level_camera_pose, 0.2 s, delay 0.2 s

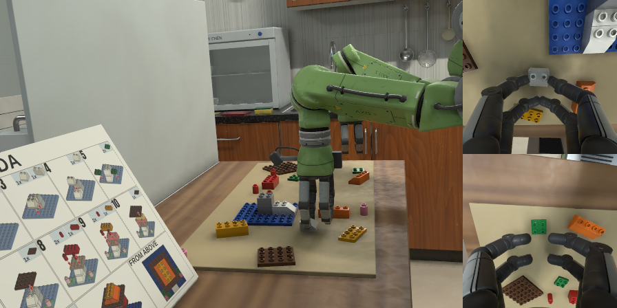R 311 304 1352, 0 100 0, -19 0 -98, 23, tips 18 -19 131, 18 20 131, -18 19 131, -18 -19 131. L 145 334 933, 0 100 0, 31 0 95, 25, tips 18 18 147, 18 -23 147, -18 -5 142, -18 5 142. Base. Camera 366, -2 20 98, 100 8 0
R578576588500600500481500402023t500500500i500500500m500500500r500500500 L536584483500600500531500595025t500500500i500500500m500500500r500500500 B500500500

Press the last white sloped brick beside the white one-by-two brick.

L536578485500600500531500595010t500472486i500543476m500524484r500476484
